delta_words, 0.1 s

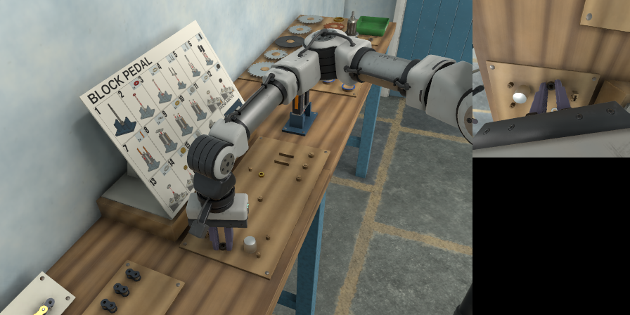R -71 629 532, 0 100 1, -100 0 9, 16. Camera 643, -4 61 79, 100 7 0

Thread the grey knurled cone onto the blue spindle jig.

R up 14 close 4
